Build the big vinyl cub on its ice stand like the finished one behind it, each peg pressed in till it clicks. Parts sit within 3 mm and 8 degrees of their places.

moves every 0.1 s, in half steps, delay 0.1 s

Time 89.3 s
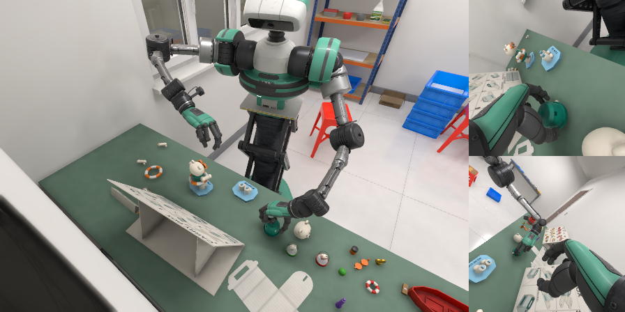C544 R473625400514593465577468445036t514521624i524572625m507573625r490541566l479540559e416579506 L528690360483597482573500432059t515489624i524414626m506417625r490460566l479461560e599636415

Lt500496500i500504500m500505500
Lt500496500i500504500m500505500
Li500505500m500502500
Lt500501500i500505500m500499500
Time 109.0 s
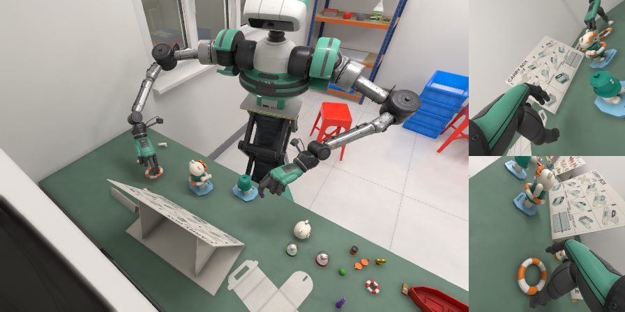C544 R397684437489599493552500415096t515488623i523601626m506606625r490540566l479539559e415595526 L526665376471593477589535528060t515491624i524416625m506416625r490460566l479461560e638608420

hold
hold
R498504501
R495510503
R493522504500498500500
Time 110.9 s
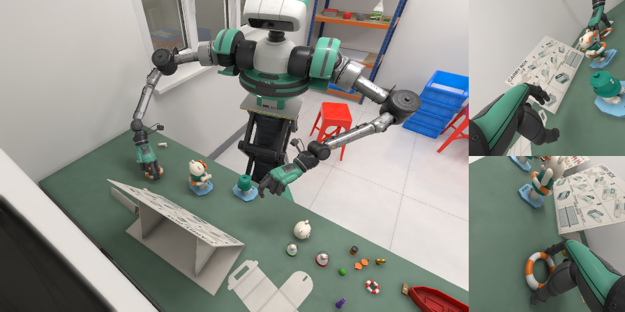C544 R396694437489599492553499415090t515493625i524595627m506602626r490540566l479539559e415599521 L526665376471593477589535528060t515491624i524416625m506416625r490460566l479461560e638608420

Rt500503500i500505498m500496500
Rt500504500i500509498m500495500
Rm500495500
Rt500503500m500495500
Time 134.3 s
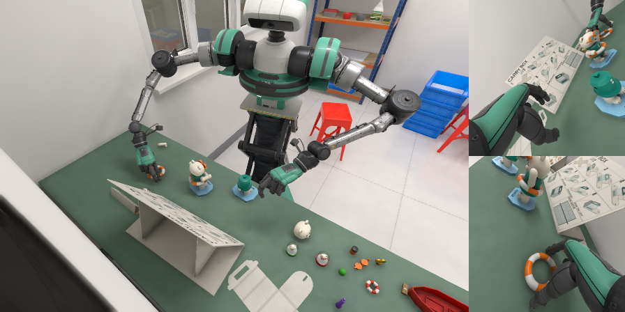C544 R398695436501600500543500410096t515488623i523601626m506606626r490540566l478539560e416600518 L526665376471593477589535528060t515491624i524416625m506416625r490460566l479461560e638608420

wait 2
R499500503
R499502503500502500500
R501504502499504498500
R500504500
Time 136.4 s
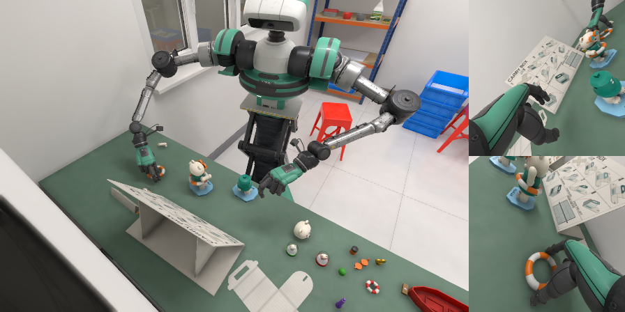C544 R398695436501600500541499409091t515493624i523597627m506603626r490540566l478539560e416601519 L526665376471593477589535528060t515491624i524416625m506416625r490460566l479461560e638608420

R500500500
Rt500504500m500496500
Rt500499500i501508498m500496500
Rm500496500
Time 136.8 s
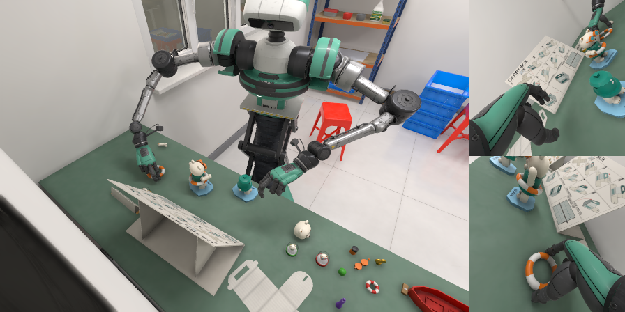C544 R398695436501600500541499409086t515497624i523596627m506599626r490540566l478539560e416601519 L526665376471593477589535528060t515491624i524416625m506416625r490460566l479461560e638608420

Rm500496500
Rm500495500
Rm500495500
Rm500495500
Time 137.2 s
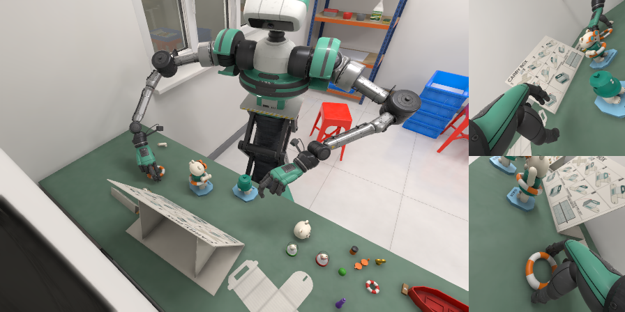C544 R398695436501600500541499409089t515496625i524603625m506595625r490540566l478539560e416601519 L526665376471593477589535528060t515491624i524416625m506416625r490460566l479461560e638608420

Rm500495500
Rm500495500
Rt500503501i500499501m500499500
Rt500512502i500495502m500496500r500500498l501500498
Rt501521502i499492502m500493499r500500497
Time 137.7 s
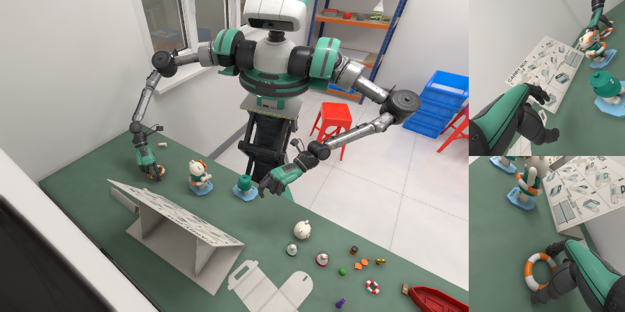C544 R398695436501600500541499409086t515495625i524602625m506590625r490540566l478539560e416601519 L526665376471593477589535528060t515491624i524416625m506416625r490460566l479461560e638608420

Rt501522501i499492502m500490499l501500497
Rt500518501i499494502m500488499r500500497
Ri500496501m500485499r500500497l501500497
Rr500500497
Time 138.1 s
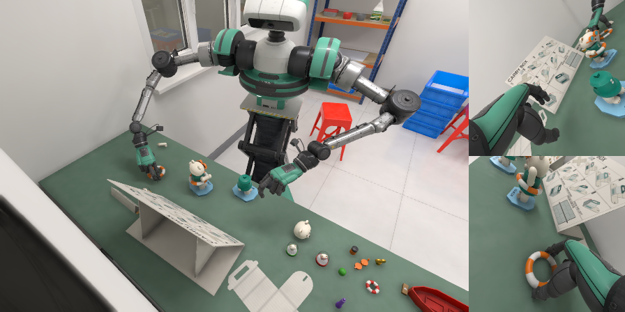C544 R398695436501600500541499409078t516501626i523596627m506593625r490540563l479539556e416601519 L526665376471593477589535528060t515491624i524416625m506416625r490460566l479461560e638608420

Rr500500497l500500498
Rt498517500r500500497l500500498
R500498500
R500488500r500501498l500501498
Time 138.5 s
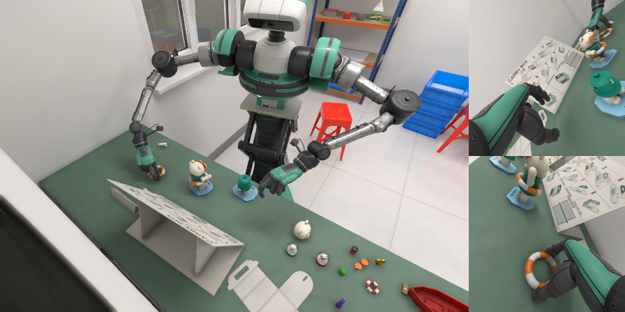C544 R398695436501600500541499409078t515500625i523595627m506592625r490540559l479539554e416601519 L526665376471593477589535528060t515491624i524416625m506416625r490460566l479461560e638608420

R500472500
R504444498
R510418497i500498500r499501499l500501499
R523396493500498500500
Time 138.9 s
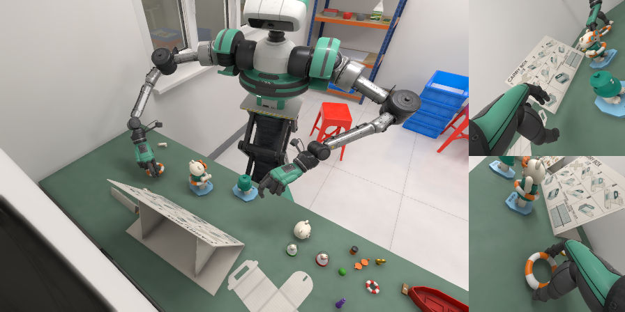C544 R398688436501600500541499409078t514500625i523595628m506591625r490541558l479540552e415598521 L525665376471593477589535528060t515491624i524416625m506416625r490460566l479461560e638608420

R535386489500496500500
R542378485502494499500t500518501i500499500m500487499r500501499l500501499
R544376484502494499500
R547378483502494499500
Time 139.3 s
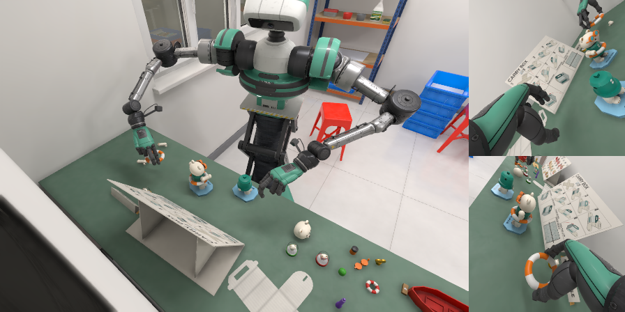C544 R405665434501600500544500410078t514499625i523594628m506591626r490542556l478542551e416592530 L526665376471593477589535528060t515491624i524416625m506416625r490460566l479461560e638608420

R553386482500494500500
R568410479500492500500
R586438474499488498500e496486488
R607468468501486497500e493486474
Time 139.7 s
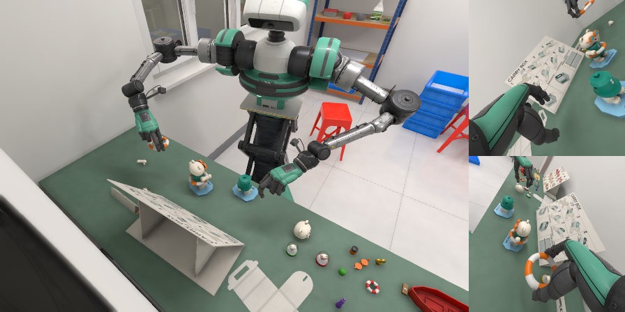C544 R417644431500600500548500412078t514499625i523594628m506591626r490542556l478542551e416589533 L526665376471593477589535528060t515491624i524416625m506416625r490460566l479461560e638608420

R620488463502486499500e493486461
R629500463502484499500e493490452
R628500461499484498500e494490445
R628500464499484498500e497486432
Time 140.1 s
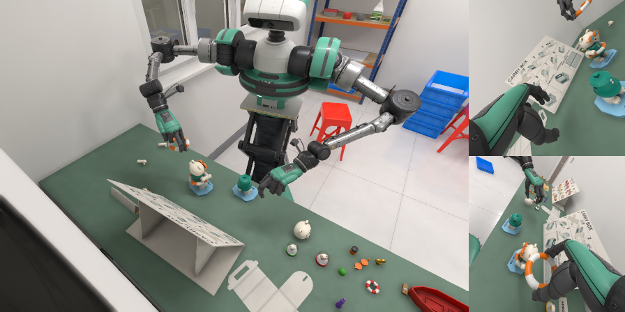C544 R441642423501600501557500418078t514499625i523594628m506591626r490542556l478542551e415587526 L526665376471593477589535528060t515491624i524416625m506416625r490460566l479461560e638607420

R628500464500484500500
R628498464500484500500t501519501i499500500m501488499r500501500
R628502464500486500500
R625506463499486498500e516486409
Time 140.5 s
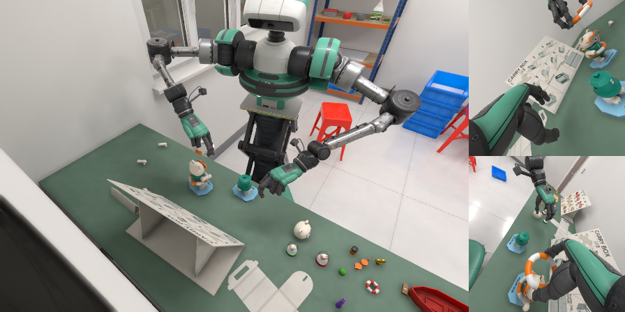C544 R467642416500600501566501425078t514499625i523594628m506591626r490542556l478542551e415584511 L526665376471593477589535528060t515491624i524416625m506416625r490460566l479461560e638608420

R620514463497486499500e525488404
R609538467497486499500e530498408
R596564473500488500500e532512414
R583582478500490500500e534526422
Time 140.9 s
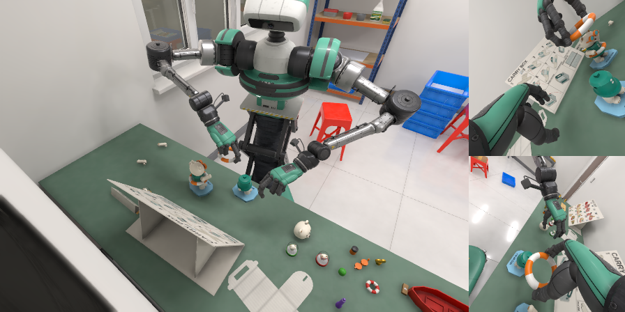C544 R490647409500600501573500431078t515500625i523595628m506591626r490543556l478542551e420582491 L526665376471593477589535528060t515491624i524416625m506416625r490460566l479461560e638608420

R567594481499492498500e536538430
R545588486497494499500
R523576493
R508552498
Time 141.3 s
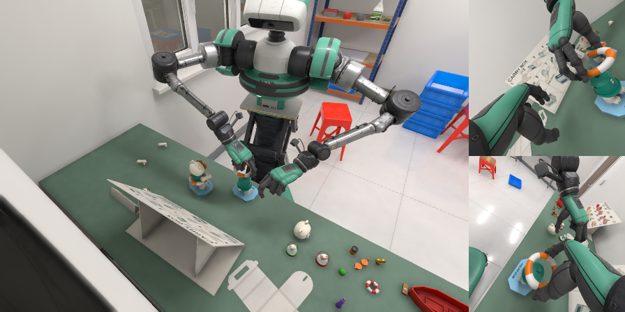C544 R503664405500600501576501435078t515500625i523595628m506591626r490543556l478542551e427588477 L526665376471593477589535528060t515491624i524416625m506416625r490460566l479461560e638608420

R502530499
R498514501
R498508501
hold
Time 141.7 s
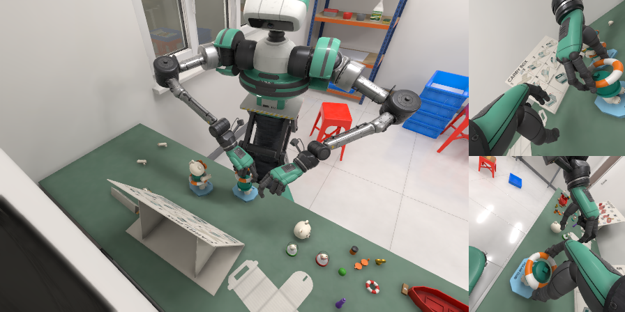C544 R503670405500600501576500435078t515500625i523595628m506591626r490543556l478542551e428592475 L526665376471593477589535528060t515491624i524416625m506416625r490460566l479461560e638608420

hold
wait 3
R499500498
R498500492501498497500
R498498487500496496500
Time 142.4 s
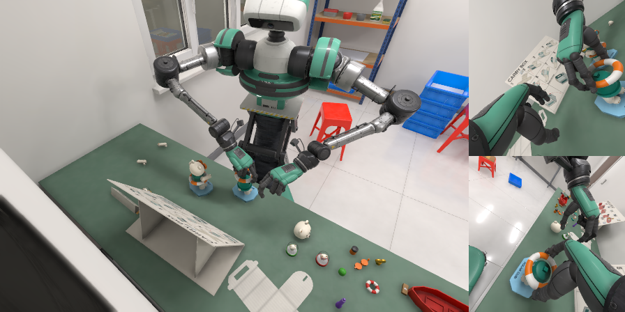C544 R503671405500600501576500435078t515500625i523595628m506591626r490543556l478542551e428592475 L526665376471593477589535528060t515491624i524416625m506416625r490460566l479461560e638608420

R496498488499496494500
R498502492
R498508496
R500512500
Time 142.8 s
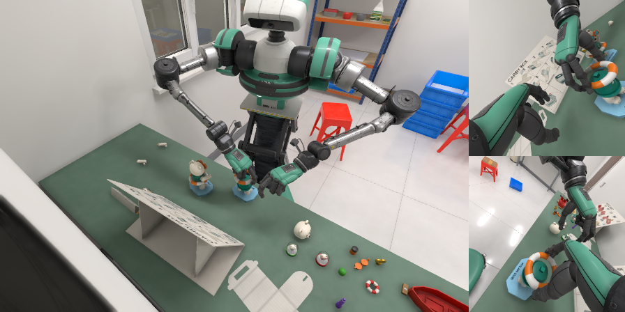C544 R503671403504600500577497437078t515500625i523595627m506591626r490543556l478542551e428594475 L526665376471593477589535528060t515491624i524416625m506416625r490460566l479461560e638608420

R501512502
R500512500
R500512500
R500512500e503500496
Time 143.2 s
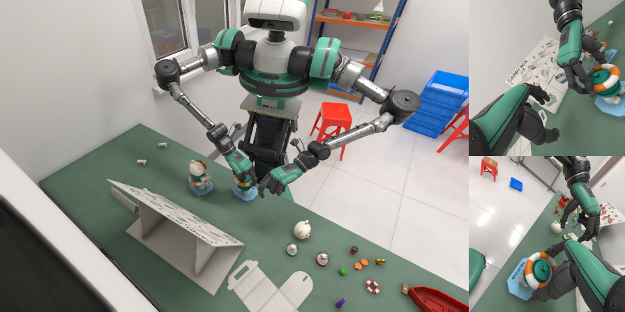C544 R503674403504600501577498437078t515500625i523595627m506591626r490543556l478542551e429595475 L526665376471593477589535528060t515491624i524416625m506416625r490460566l479461560e638608420

R500512500e503500496
R500510500e503502496
R501512502e500504500
R501512502
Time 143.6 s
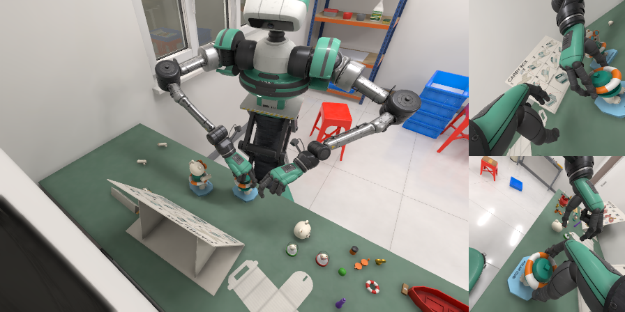C544 R503676403504600500577497437078t515500625i523595627m506591626r490543556l478542551e429596474 L526665376471593477589535528060t515491624i524416625m506416625r490460566l479461560e638608420

R500512500
R500512500
R500512500
R500512500
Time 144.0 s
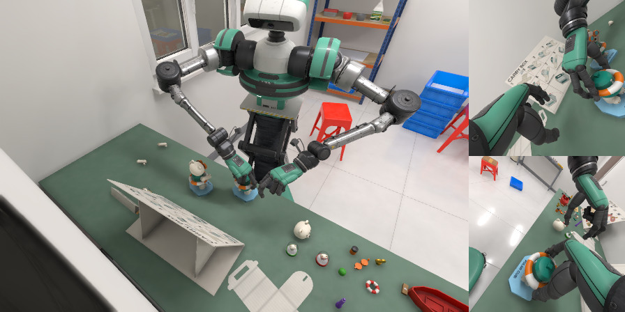C544 R503679403504600501577497437078t515500625i523595627m506591626r490543556l478542551e430597474 L526665376471593477589535528060t515491624i524416625m506416625r490460566l479461560e638608420

R500510500t499518501i501499500m500487499
R500508500
hold
hold
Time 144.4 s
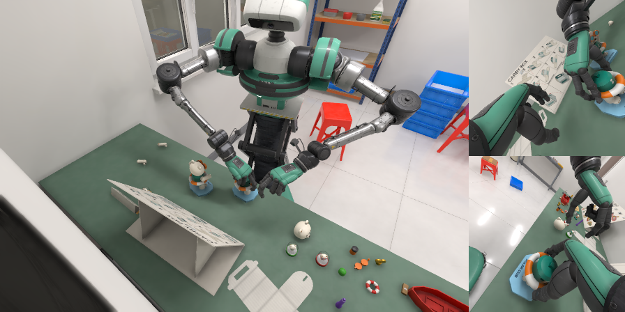C544 R503681403504600500577497437078t514500625i524594628m506591626r490543556l478542551e430598473 L526665376471593477589535528060t515491624i524416625m506416625r490460566l479461560e638608420

hold
Rt500510501m500493499
Rt500501500m500499500
Rt500499500i500501500m500501500
Rt500499500i500502499m500502500
Rt500499500m500503500
Rt500499500m500503500
Rt500498500i500503499m500503500
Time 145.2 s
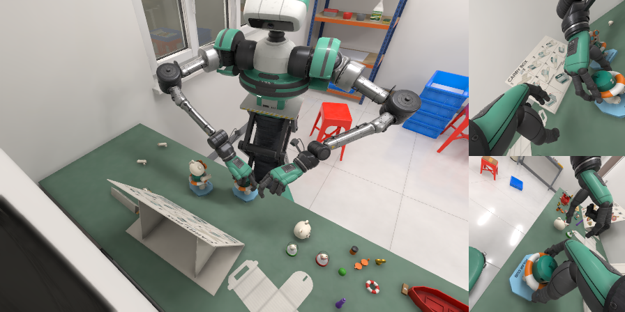C544 R503681403504600500577497437082t514496625i524594628m506593626r490543556l478542551e430598473 L526665376471593477589535528060t515491624i524416625m506416625r490460566l479461560e638608420

Rt500498500i500504499
hold
Ri501505499
Rt500501500i500503499
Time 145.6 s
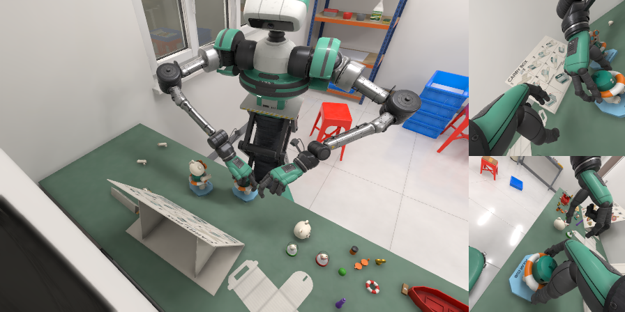C544 R503681403504600500577497437086t514494624i524594628m506596626r490543556l478542551e430598473 L526665376471593477589535528060t515491624i524416625m506416625r490460566l479461560e638608420

Rt501500500i500504499m500502500r500499501l500499501
R501500502t501498500i500505499m500507500r500498504
Ri500507498r500499504l501498505
Rt500498500r500499507l501499503
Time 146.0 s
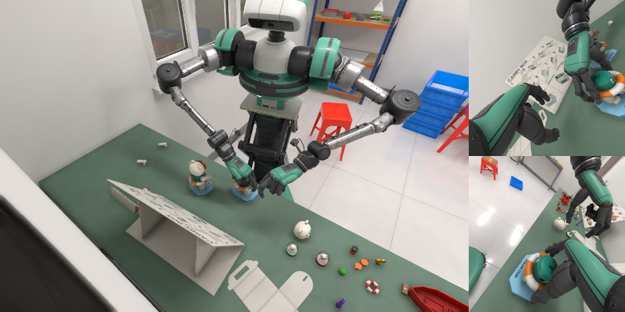C544 R503681403504600500577497437090t515493624i524599626m506598626r490542557l478541551e430598473 L526665376471593477589535528060t515491624i524416625m506416625r490460566l479461560e638608420

Ri500502499l501499506
R500496500t500499500r500499505l500499504
R499488498r500500502l500499504
R497474499r500500501
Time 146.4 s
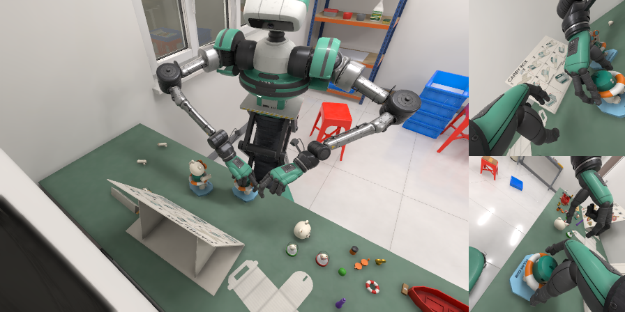C544 R503681403504600501577497437095t515491624i524599626m506603626r490540565l479539557e430598473 L526665376471593477589535528060t515491624i524416625m506416625r490460566l479461560e638608420

R497458499r500500501
R498454501
R500462500
R500476500
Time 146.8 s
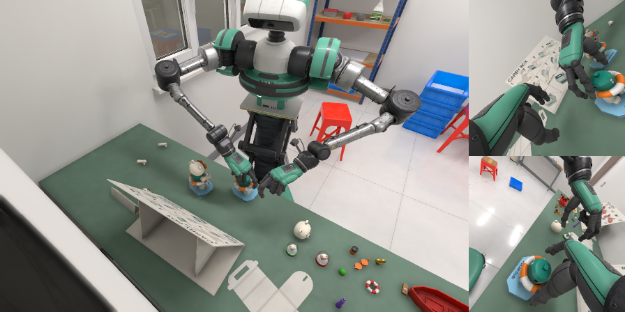C544 R502674403504600500577497437095t515491624i524598627m506603626r490540566l478539559e429595475 L526665376471593477589535528060t515491624i524416625m506416625r490460566l479461560e638608420

hold
hold
hold
Ri500505499
Rt500499500i498505499m499487499
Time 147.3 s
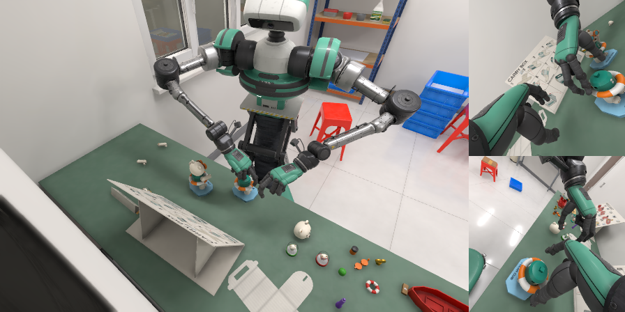C544 R502671403504600500577497437095t515491624i524598627m506603626r490540566l478539559e428594475 L526665376471593477589535528060t515491624i524416625m506416625r490460566l479461560e638608420

Rt500498499i495505498m498461487
Rt500498499i493503498m499446464
Rt500498499i494504498m501459455
Rt500499500m501480467
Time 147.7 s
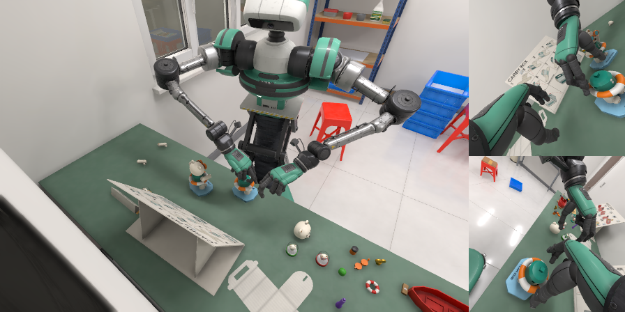C544 R502671403504600500577497437079t515489623i519602625m505563612r490540566l478539559e428594475 L526665376471593477589535528060t515491624i524416625m506416625r490460566l479461560e638608420

hold
Rm500498493
Rm500500495
R495492503500502500500t500505501i499495501e496486505 L504494498
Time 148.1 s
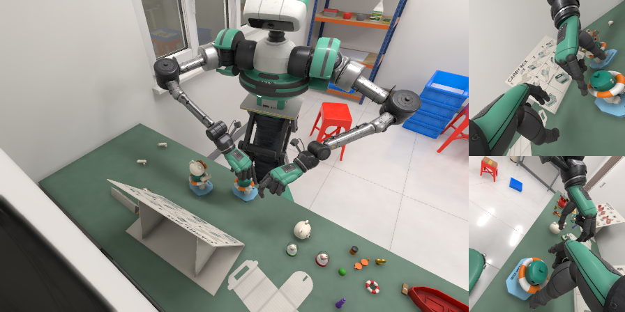C544 R502671403504600500577497437071t515488623i515604624m506544578r490540566l478539559e428594475 L526665376471593477589535528060t515491624i524416625m506416625r490460566l479461560e638608420

R485480506500508500500t500510501i499489501 L512484496
R470458511498518501500t500512501i500488500 L524468490499500498500
R450432521497530504500t500513500i500493499 L541448484
R433412527496538505500t500504501i500502500 L553432477497500499500
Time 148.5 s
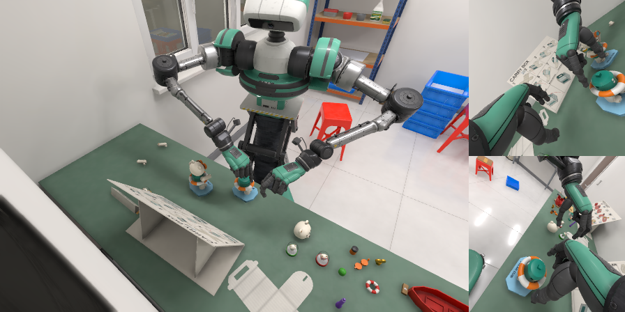C544 R500667404504600500574497432056t515497624i515592626m506544575r490540566l478539559e426591478 L528662375471593477589535528060t515491624i524416625m506416625r490460566l479461560e640605421

R424406532496544505500t500511500i500493500m501500498r500500498l500500499 L559424474496500497500
R416418534498550505500t500502500i500498500m500500499r499500500l501500500 L552432478
R406442537502556508500t500509500i500491500m500500498r500500499l501500499e475478587 L537452485499500498500
R394468539503560510500t500498500i500501500m500500501r500500501l500500501e483486585 L522474491
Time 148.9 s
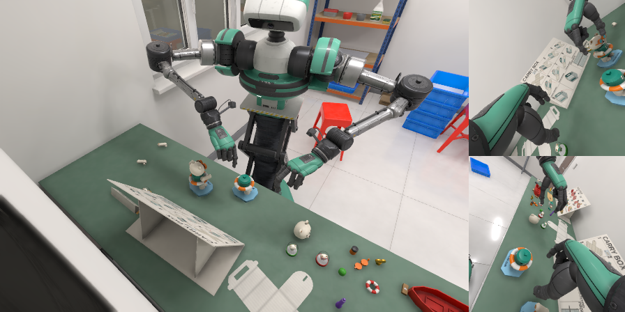C544 R485650410500600496551497414043t515508625i515587626m506544574r490540565l479539559e419583495 L539648370472593475590534527060t515491624i524416625m506416625r490460566l479461560e647596427

R387486542505564511500 L509488495
R383500544508568512500l500500501
R383498544506568512500 L499496498
R381500545506568512500
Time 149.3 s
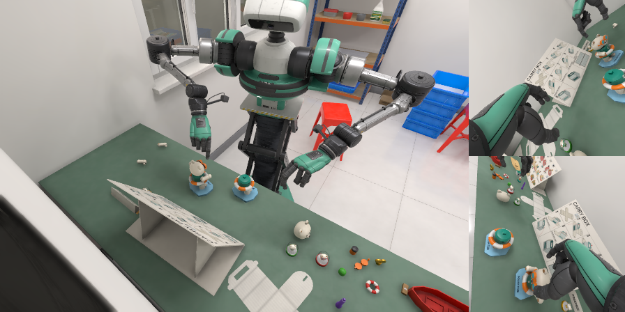C544 R463646418493600500510501400044t515506625i515587626m506544574r490540566l478539560e415582511 L542645369472593475590534527060t515491624i524416625m506416625r490460566l479461560e648595429

R381502545506568512500e500508547 L500500500
R381502543509568513500e500502536
R381500543509568513500e500502527
R379502544509568513500e501504520
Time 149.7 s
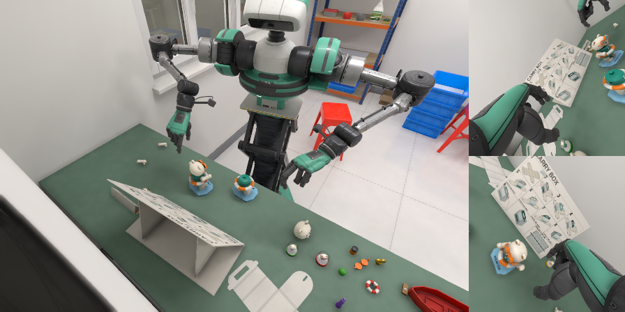C544 R439646427488599508464504407045t515506625i515587626m506544574r490540566l479539560e415584522 L541645369472593475590534527060t515491624i524416625m506416625r490460566l479461560e648594429

R379502544506568512500
R379502544506570512500
R380502546508570512500
R381510545508566512500
